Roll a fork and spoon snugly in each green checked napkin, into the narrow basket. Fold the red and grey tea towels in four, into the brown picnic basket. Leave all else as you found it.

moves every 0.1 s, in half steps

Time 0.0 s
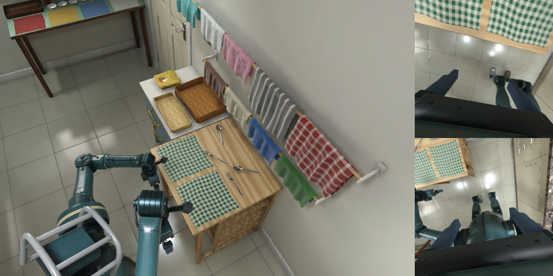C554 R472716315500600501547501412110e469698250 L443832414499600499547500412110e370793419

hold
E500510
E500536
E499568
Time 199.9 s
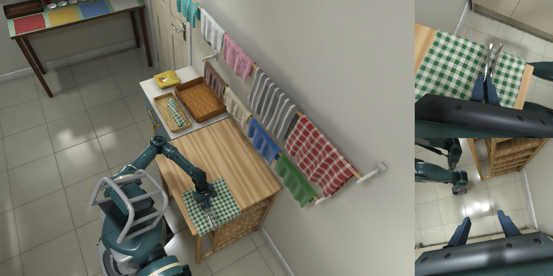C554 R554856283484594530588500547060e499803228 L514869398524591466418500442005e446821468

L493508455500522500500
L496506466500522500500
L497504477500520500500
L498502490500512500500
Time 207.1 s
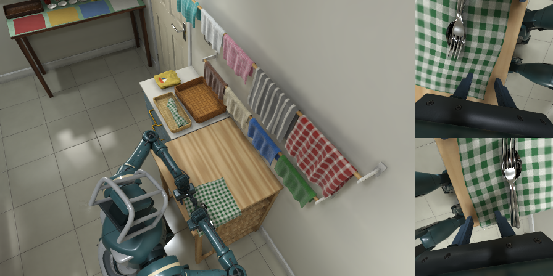C554 R502876374501600510590495542048e540829305 L484877410508600494410505458048e434817473

R500512500 L500512500e499500501
R500508500 L500508500e499500501
R500506500
hold
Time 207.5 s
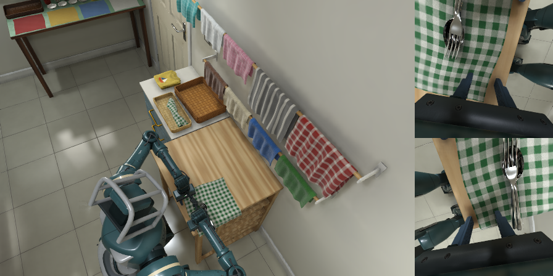C554 R502877374501600510590495542048e540829305 L484879410508600494410505458048e435817473

L501502501
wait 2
R501504501501500499496 L501502501501500499496
R504504501 L503502503
R506506503501500499495 L506502503500500497495
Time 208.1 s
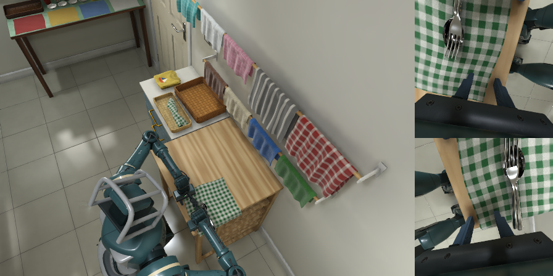C554 R502877374500600510590495543045e540830304 L484879410508600495410505458045e435817472

R510506504501502499495 L507502504499500499495
R510504504501502499495 L507502504500500500495
R511504505500500497495 L507502504500500500495
R511504505500500497495 L507502504501500499494
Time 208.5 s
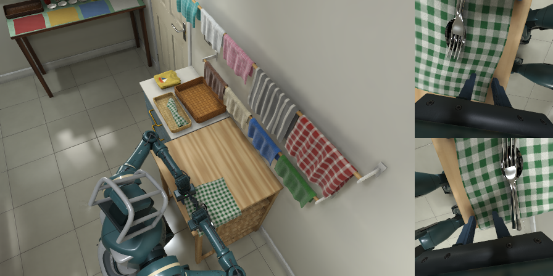C554 R503878374500600510591496542037e540830304 L485879410508600494410504458035e435817473

R509504505501500496495 L507502504501500499495
R509504505503500497495 L506502503500500500496
R509504505503500497495 L506502503500500500495
R511506505501502499495 L506502503500500500495
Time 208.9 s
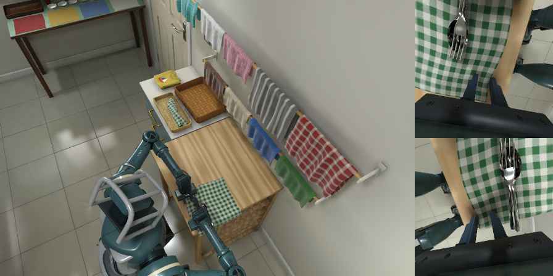C554 R504878375500600510590496543029e540829305 L486879410508600494410504458026e435817472

R511506505501502499495 L507502504501500499495
R511506505503500497495 L507502504501500499495
R511506505503500497495 L506502503500500500495
R511506505500500497495 L506502503
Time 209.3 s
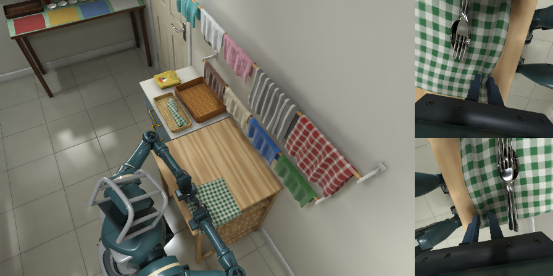C554 R504878375500600510590496543021e540829304 L487879411508600495410505458016e435817472

R511506505500500497495 L506502503499500499495
R509506505501500499495 L506502503
R507506504501500499495 L506502503501500499496
R507506504501500499496 L506502503
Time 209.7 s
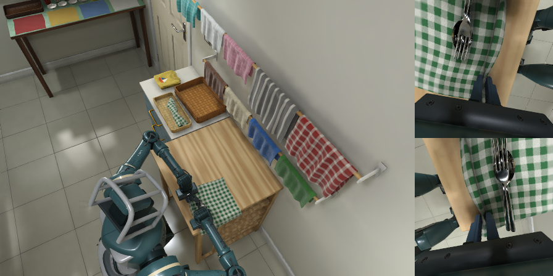C554 R506878376501600510590495543011e540829305 L487879412508599494410505458007e435817472

R506506503501500499497 L506502503500500500497
R506506503500502500497
R504506501e501494501 L503502503500500500505
R501506501500500500504
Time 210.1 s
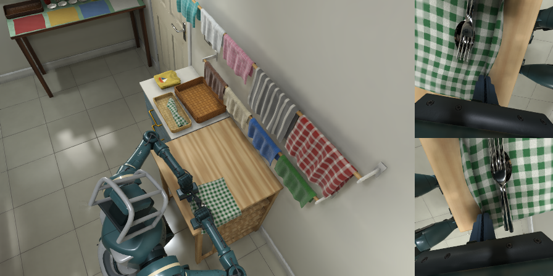C554 R507877376501600510591495542002e540828305 L488879412508599494410505458003e436817472

R501506501500500500497 L501502501500500500497
L500502500500500500497
hold
R501506499500500500504
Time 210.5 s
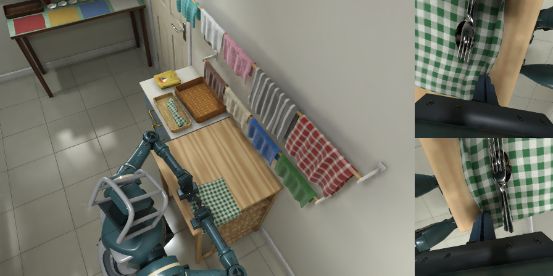C554 R507877377501599510591495542003e540828305 L488879412509599495410505458002e436817472

hold
R500506500500500500504
L500502500499500501504
hold
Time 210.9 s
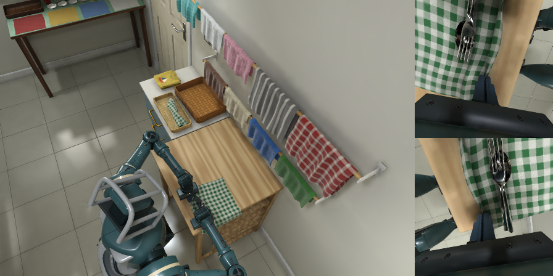C554 R507877377502599510591494542002e540828305 L488879412508600494410505457002e435817472

hold
hold
R501498499 L501494501
R503490500 L504486501
R504484501 L504482501
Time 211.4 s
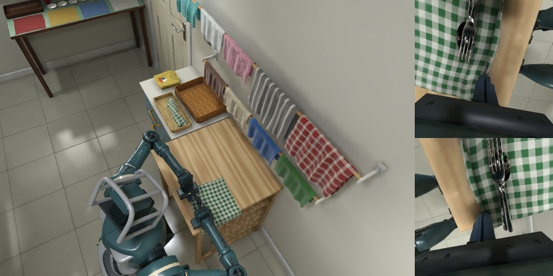C554 R507877377501599510591494542002e540827305 L489878412508600494410505457002e436817472

R503480503 L503482500
R503480503 L501482501
R503482503 L503480503
R504482501 L504480501
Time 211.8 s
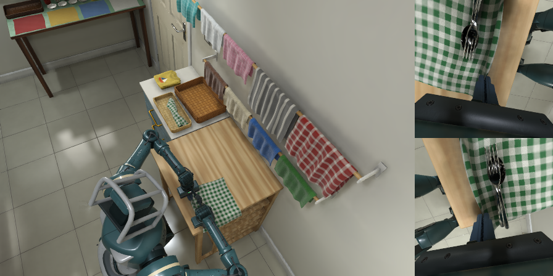C554 R508873377501599510591494542002e541825305 L489874413508600494410505457002e436815473

R504482501 L504482501
R501488501
hold
L500500500
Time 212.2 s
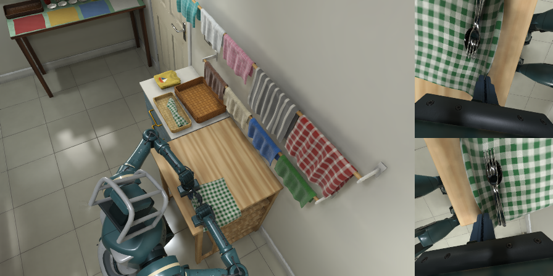C554 R508870377501599510591494542002e541824306 L490871413508600494410505458002e436814473

hold
hold
R501496501497498509500 L501494501496498507500
R506490503493496516500 L506488503492496514500
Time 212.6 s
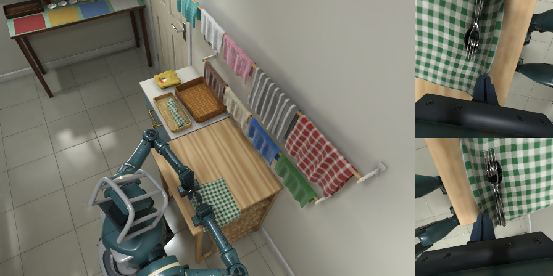C554 R508870377500600509590496542002e541824306 L490871413506600493410503457002e436814472

R511482505491494519500 L513482507491496519500
R516476507491494519500 L517478511492496517500
R519480509491496519500 L519480512492496517500
R521484509491496519500 L522484512491496519500
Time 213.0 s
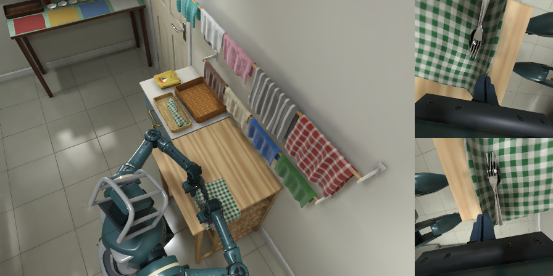C554 R511865379485599503588512545002e541823307 L493867415494599487412488455002e440812471

R521494509489498520500 L522492515489496520500
R523498511489500520500 L522498515489498520500
R523504511489500520500 L522504515489500520500
R524504509489500520500 L522504515491500521500
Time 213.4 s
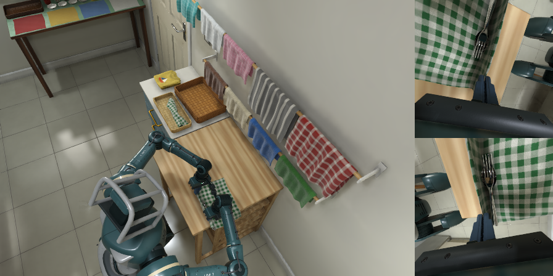C554 R516865381471595495585528545002e541823311 L498866417479595478415472455002e445813469

R526506508489500520500 L522506515491500521500e532498484
R524506509488500519500 L522506515489500520500e533498482
R523508508488500516500 L520506514492500517500e532508481
R519510507490500513500 L517510514493500516500e529512481
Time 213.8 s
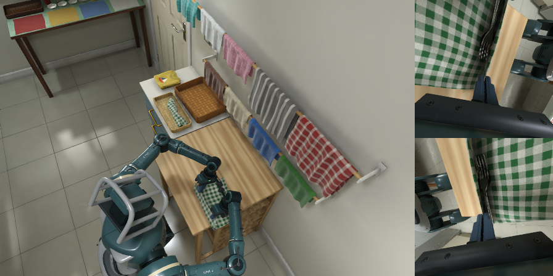C554 R521866384457589488579544542002e539824316 L503867420466589471421456458002e452814465

R517512505492500512500e495496523 L514512511495500514500
R517514505492500512500e495494523 L513514512495500514500
R517516505492500512500e495492526 L512516511495500514500
R516518504492500512500e494494524 L512518511495500514500
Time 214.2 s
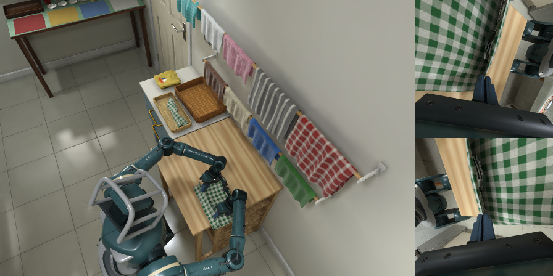C554 R524868385448584483575554540002e538824321 L506869422457584466426446460002e458816461

R516518504492500512500 L512518511496502513500
R514518502492500512500 L512520511495502511500
R514522502 L512522511497500509500
R514524502497498503500 L513524512
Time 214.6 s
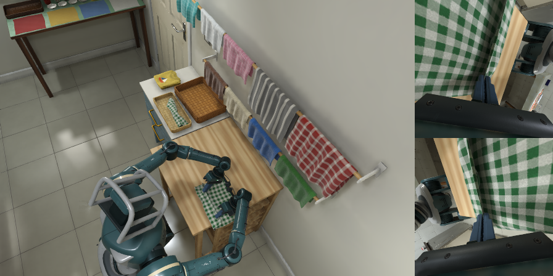C554 R526871387442579480570561537002e536825327 L509873423450578463430438463002e463819456

R511516500 L509518508
hold
hold
hold
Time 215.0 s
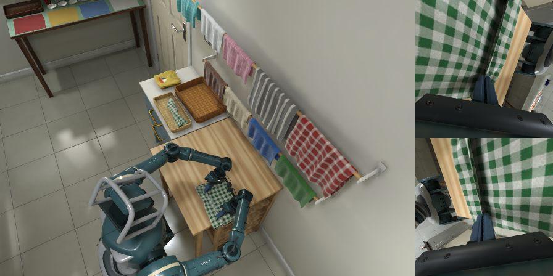C554 R528874387441578480569562538002e535825328 L510875424450578463431438463002e464820455

hold
R503500497499500499510 L499500504501500499510
R503500497499500499505 L499500504501500499505
L500498503500502500506
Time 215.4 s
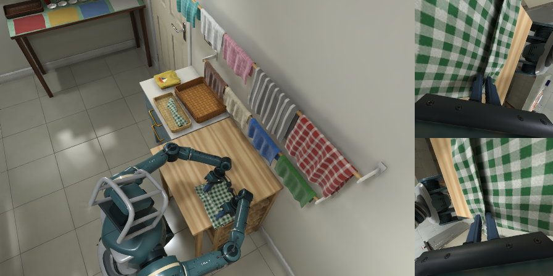C554 R528874387441578479569562537010e535825328 L510876424450578463431438463007e464820455

R500498500
R500498500499500499510 L500498500501500501505
hold
hold
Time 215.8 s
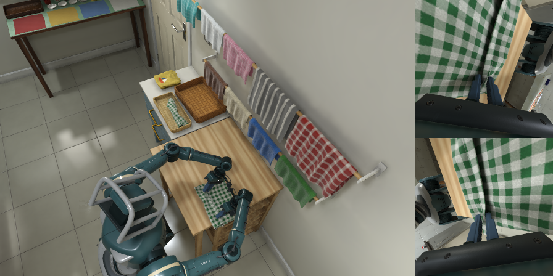C554 R528874387442578479570562537014e535825328 L510875424449578463431438463014e464820455

R500500500
hold
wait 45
R501500501 L501498501
R506500503 L506500503
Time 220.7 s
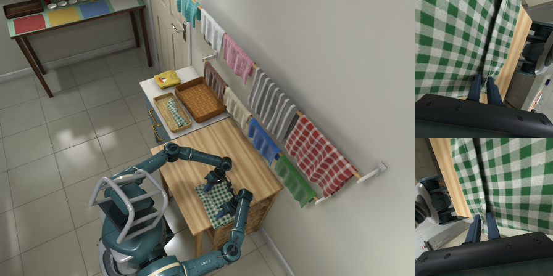C554 R528874387442578479570562537014e535825329 L510875425449578463431438463014e464820455

R511500505 L511500505
R517500508 L517500508
R517502511 L519500509
R516502509 L516502509
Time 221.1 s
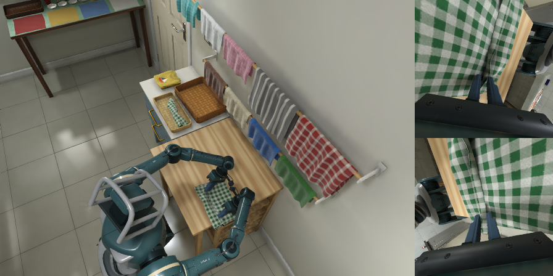C554 R531874389442578479570562537014e534824332 L513875426449578463431438463014e467820452

R514498508 L514498508
R513490507 L513492507
R510484504 L510484504
R509478505 L509478505
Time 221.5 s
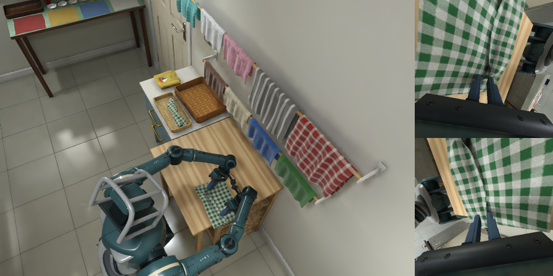C554 R534872390442578479569562537014e532823335 L516874427449578463431438463014e469819450

R507476504 L507476504
R504480504 L506480503
R503488503 L503488500
R501494501 L500494500
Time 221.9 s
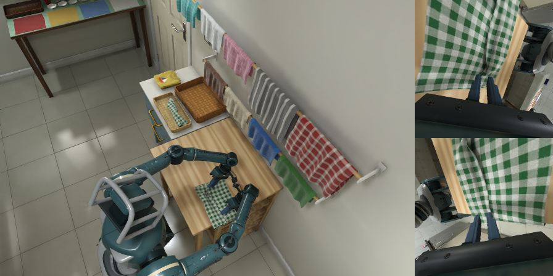C554 R535868391442578479570562537014e532820336 L517869428450578463431438463014e470817449

hold
hold
hold
R501502501513502495503 L501500501501500493500
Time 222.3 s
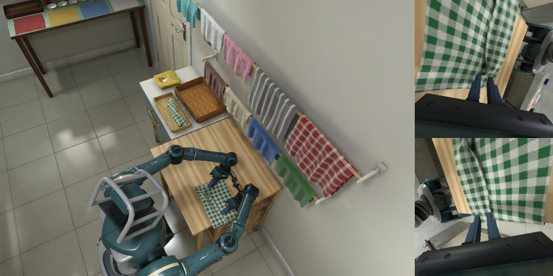C554 R535868391442579479570561537014e532820336 L517869428450578463431438463014e470817449

R501502501525504491505 L501500501503500489504
R503500497529504489500 L500496500504498487500
R504498496528504491503 L499494499504498487500
R505498494528504491500e522504430 L497492500505498486500e477484525
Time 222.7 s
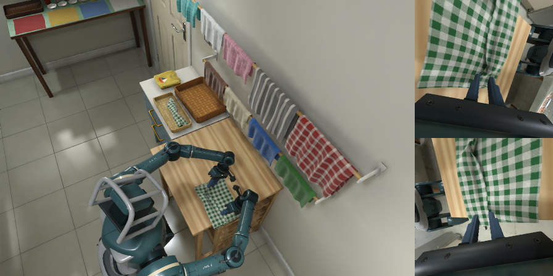C554 R536868390448585498575547547022e538822323 L517868428458584465425446461018e466816454

R507496490531504491500 L497488500505498486504
R505494486531504491500 L497486500504498487500
R504494484528504491505 L494488500504498487500
R504494484528504491500 L494488500504500487500
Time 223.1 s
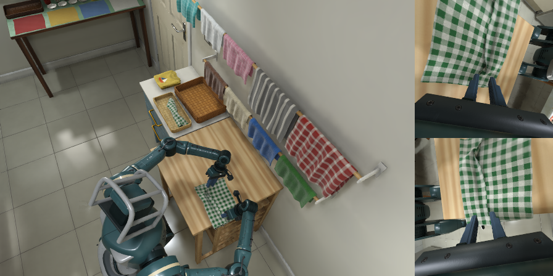C554 R537866387455587519580530553027e541824307 L516866428467589468421456458022e461813459

R505492483529504489500 L493486499504500487504
R505492480529504489500 L493484499504498487500
R505492480528504491505 L493486502504498487500
R505494480528506491500 L493488502502498486500
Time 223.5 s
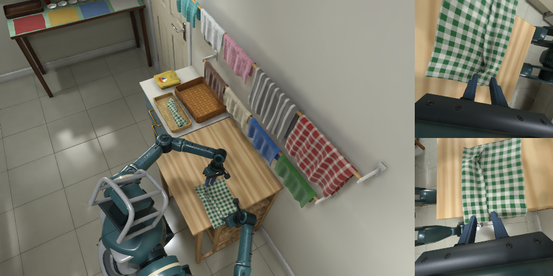C554 R538865384462585536583514555032e541827292 L515863428475592470418464456026e455811463

R505494480529504492503 L493490499502500486504
R504494479531504491500 L492492500504500487500
R502494480529504492504 L493494499504498487505
R499498480527504501500 L492496500503498489500
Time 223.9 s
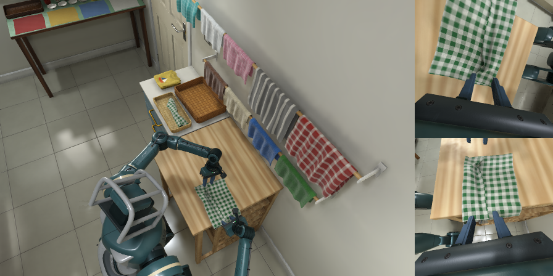C554 R538863379469576557585495553039e537830277 L513861428486595473415474454035e450811467

R498500479526504511504 L493496502503500489505
R495502476525502518500 L490498502503500489500
R492504473525502518504e473514453 L489498500501500487505
R491508472525502518500e472512454 L487498502501500487500
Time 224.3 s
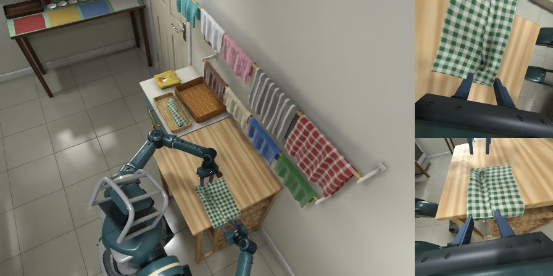C554 R537864374462560570586495550047e531834267 L511861428495596474413483454045e444810470

R491510469525502518505 L489498503503500489505
R492514471525502518500 L489498503503498489500
R492514471525502518504 L489498503503498489505
R491514475525502518500 L489498503501500487500
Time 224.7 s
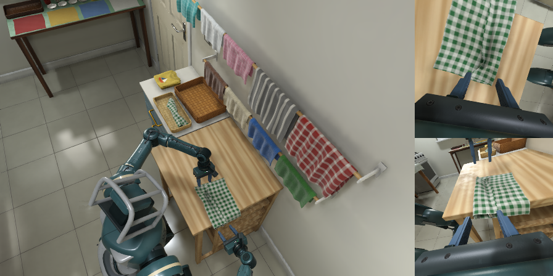C554 R535867367456541580587498549056e525838259 L508860429503597476412491453055e438810472

R492516479525504518504 L492498503501500487504
R492516485526504516500 L495500506503500489500
R493518490526502516506 L496500507503500489506
R490524499524500515500 L497500506
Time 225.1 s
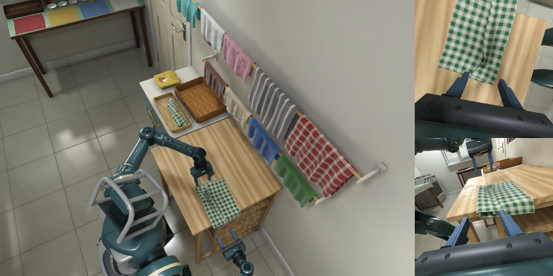C554 R534870365454520587588499547066e518844256 L507860430512597477412500453065e433811474

R489528506524500515506 L497500506500500497504
R490526507524500515500 L497500506
R492520506522500512500e474550525
R495512506514500508500 L499500501
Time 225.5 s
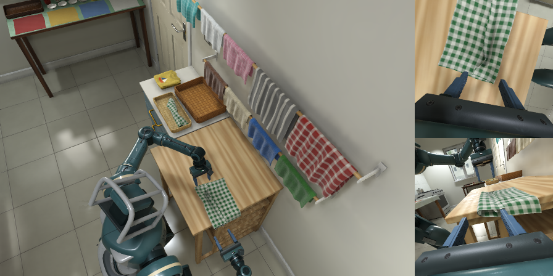C554 R532875366453501588588500547072e513854260 L506860431512597477412500453069e431811474

R497506503
hold
hold
R500502508
R499504518500500500497
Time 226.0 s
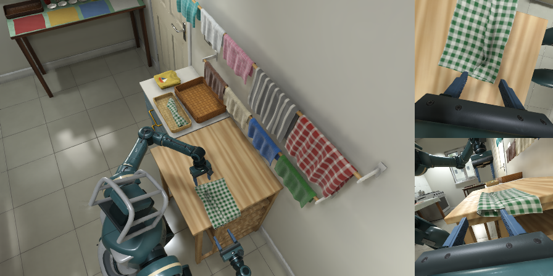C554 R532876367453500588588500547072e512857262 L506860431512597477412500453069e431811474

R495506526
R494506527
R494504524
R493502519
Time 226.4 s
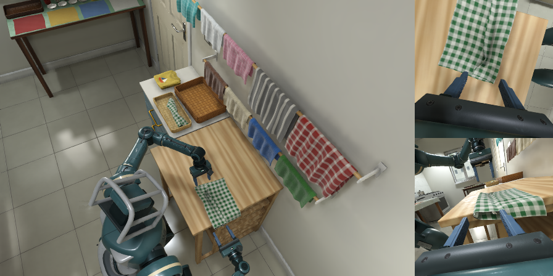C554 R531877372453499588588500547069e513859266 L506860431512597477412500453069e431811474

R493500513
R493500513
R495500511
hold
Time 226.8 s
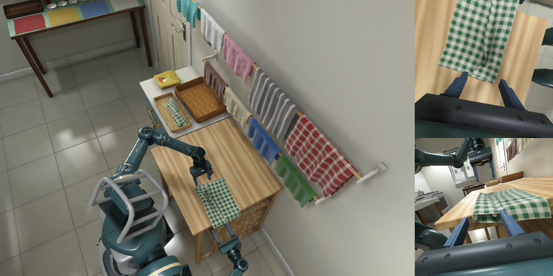C554 R530877375453500588588500547069e513860267 L506860431512597477412500453069e431811474

R499500501
hold
hold
R499500499499500499496
R496500499
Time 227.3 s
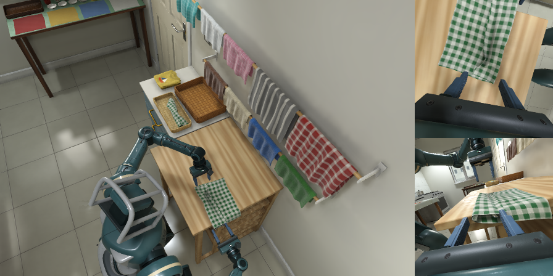C554 R530877375453500588588500547067e513860267 L506860431512597477412500453069e431811474

R496500499500500500495
R496500499
R496500496500500500495
R496500496
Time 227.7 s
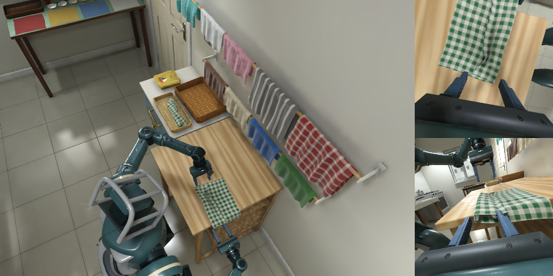C554 R529877375453500588588500547055e512860266 L506860431512597477412500453069e431811474

R496500499500500500495
R496500499
R494500497500500500495
hold
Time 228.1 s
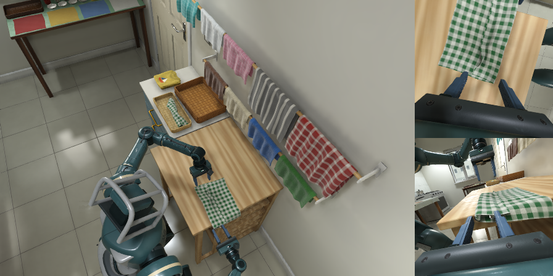C554 R528877374453500588588500547046e512860265 L506860431512597477412500453069e431811474

R496500499500500500495
R494500497
R496500496500500500495
R497500497
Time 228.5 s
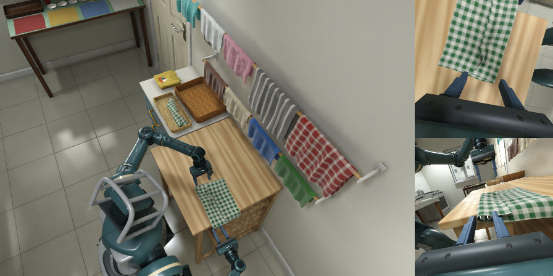C554 R527877373453500588588500547035e511859264 L506860431512597477412500453069e431811474

R496500499500500500495
R494500497
R496500496500500500495
R497500497
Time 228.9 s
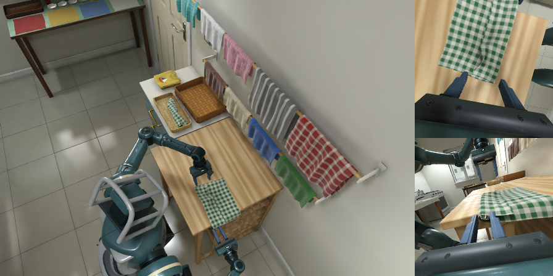C554 R526877373453500588588500547025e511859264 L506860431512597477412500453069e431811474

hold
R497500500
hold
R500500500
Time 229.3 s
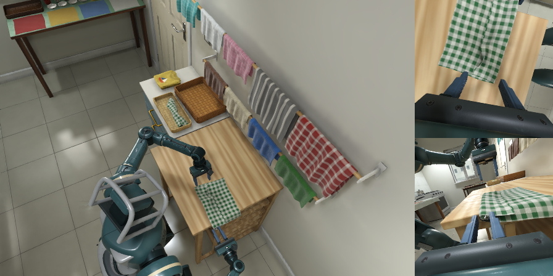C554 R525877373453500588588500547025e510859263 L506860431512597477412500453069e431811474

hold
hold
hold
R501500496500500500503
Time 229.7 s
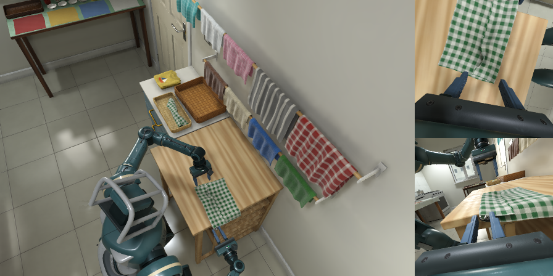C554 R525877373453500588588500547025e510859263 L506860431512597477412500453069e431811474

R504500490500500500505
R509500484
R511500480
R509500481
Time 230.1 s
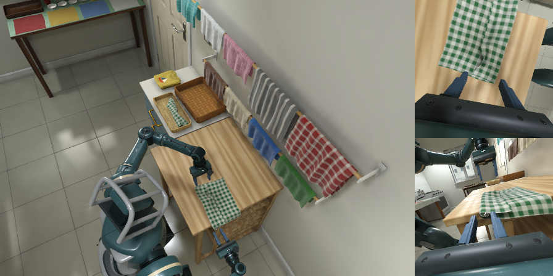C554 R527877369453500588588500547030e510859262 L506860431512597477412500453069e431811474

R507500487503500497503
R504500493508500486500
R503500497513502474500
R501500499516502466500
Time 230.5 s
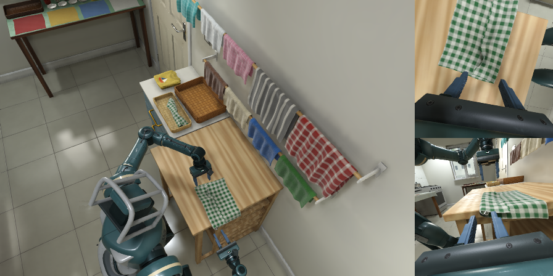C554 R528877368454500589588485546033e509859261 L506860431512597477412500453069e431811474

R500500500517502464503
R500500500516502466500
R500500500516502466500
R501500499517502464500e493504499
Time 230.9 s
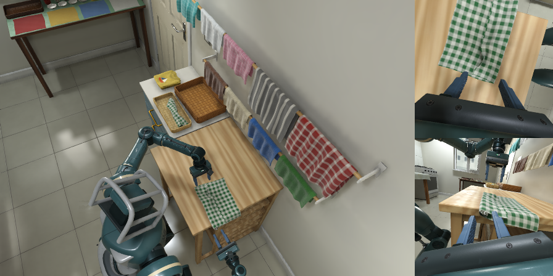C554 R528877368455501589581458541036e507861261 L506860431512597477412500453069e431811474

R499502499517500464504
R500500497516500466500
R499500499517502467500
R500500500519502466500
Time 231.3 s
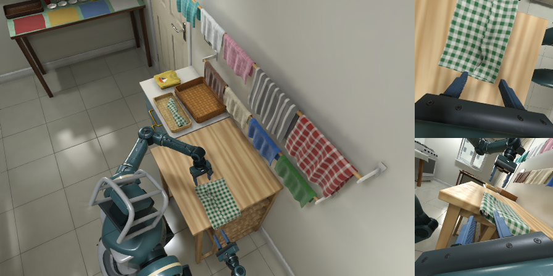C554 R528877367457501590567434533040e504862261 L506860431512597477412500453069e431811474

R500500500516502466503
R500500500516502466500e492504500
R500500500516502466500
R500498500517502464500e482514508
